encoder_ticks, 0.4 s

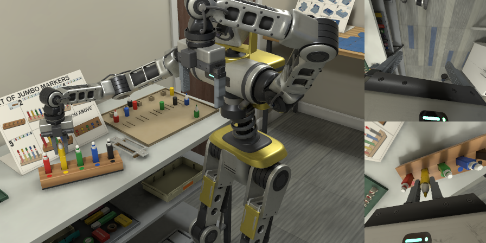R joints 53 41 -36 69 -126 103 123, 526 -377 123, 1 0 -100, -92 38 -1, 24. L joints -23 142 51 81 136 -108 33, 389 259 516, 0 0 -100, 0 100 0, 110. Torso joints 467. Base. Camera 971 969 935, -52 -71 -47, -79 61 -4
2653,2520,1644,2838,614,3224,3444,24,1792,3664,2630,2972,3601,818,2420,110,467,0,0,2048

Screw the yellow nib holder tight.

2633,2492,1703,2829,567,3249,3878,39,1792,3665,2630,2972,3601,818,2420,110,467,0,0,2048
